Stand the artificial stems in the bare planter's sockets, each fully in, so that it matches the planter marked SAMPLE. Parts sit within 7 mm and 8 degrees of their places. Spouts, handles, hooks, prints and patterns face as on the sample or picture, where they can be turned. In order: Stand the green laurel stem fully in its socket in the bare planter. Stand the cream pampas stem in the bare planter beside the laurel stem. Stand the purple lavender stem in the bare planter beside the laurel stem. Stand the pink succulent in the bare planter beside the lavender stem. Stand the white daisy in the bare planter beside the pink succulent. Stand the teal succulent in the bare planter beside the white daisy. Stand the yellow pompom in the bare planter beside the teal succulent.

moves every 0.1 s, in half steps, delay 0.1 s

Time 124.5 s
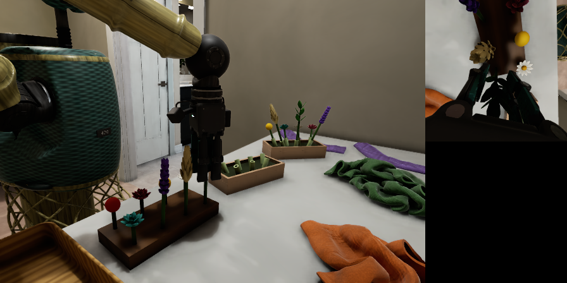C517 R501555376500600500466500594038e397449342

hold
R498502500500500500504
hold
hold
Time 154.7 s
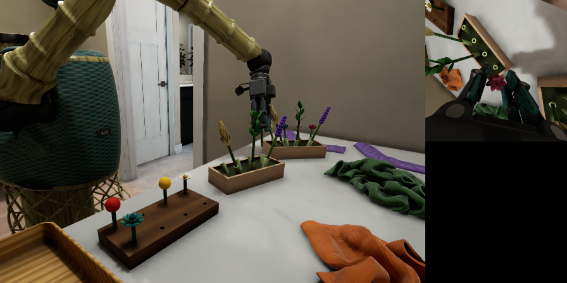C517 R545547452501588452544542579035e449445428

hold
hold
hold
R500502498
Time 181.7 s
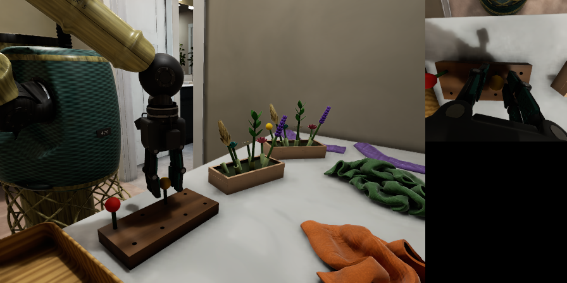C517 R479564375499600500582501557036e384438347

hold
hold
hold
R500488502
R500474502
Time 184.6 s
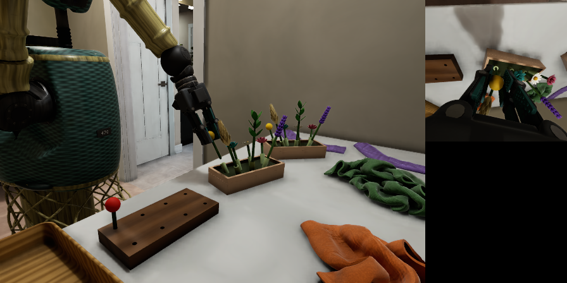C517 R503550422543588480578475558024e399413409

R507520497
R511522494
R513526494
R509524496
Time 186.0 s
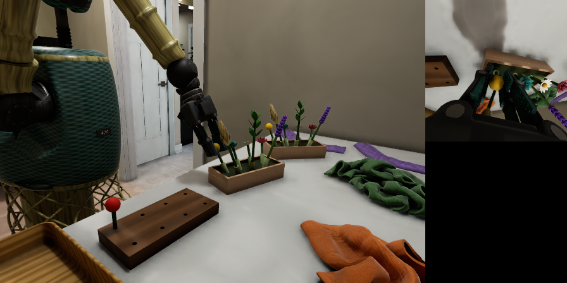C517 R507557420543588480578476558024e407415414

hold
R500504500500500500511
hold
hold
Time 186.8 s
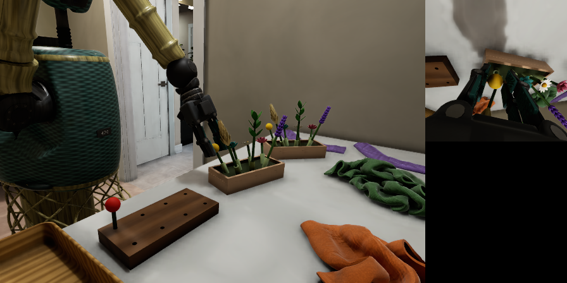C517 R507557420543588480578475558035e407415414

R476452511e443486454
R468440514500500500540e431482456
R468438516500500500540
R474448515500500500540
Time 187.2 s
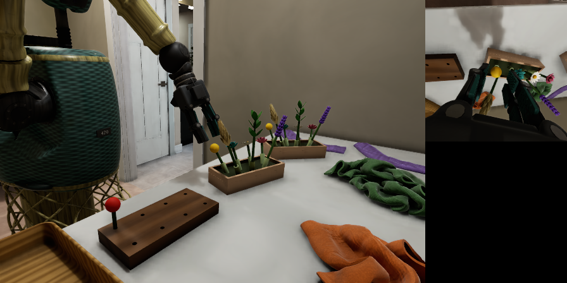C517 R501545423543588480578475558049e396412408

R483464509500500502540
R491482504500500502531
hold
R500502502
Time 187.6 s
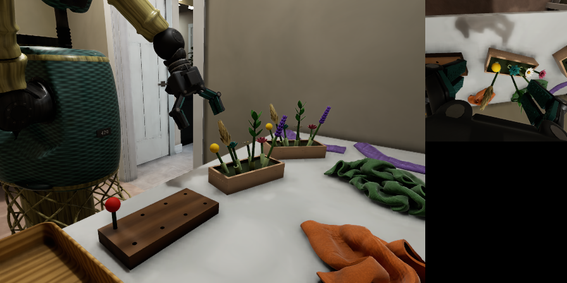C517 R498538424543588480578476558112e387410404

hold
hold
hold
hold
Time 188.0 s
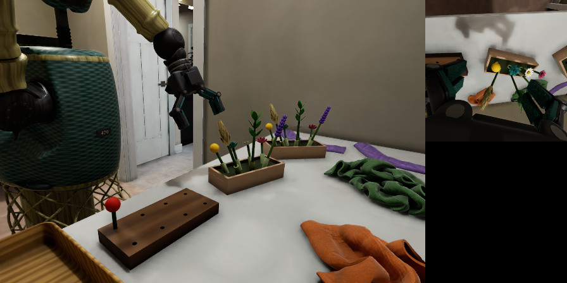C517 R498538424542588480578476558112e387410404

hold
hold
hold
hold
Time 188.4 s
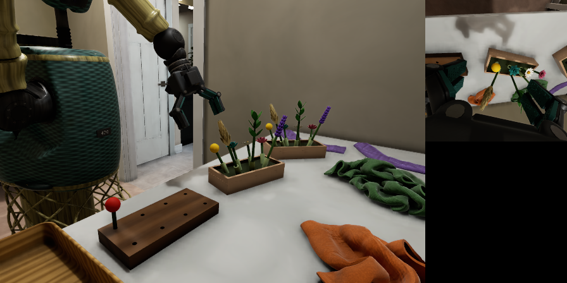C517 R498538424542588480578476558112e387410404

done
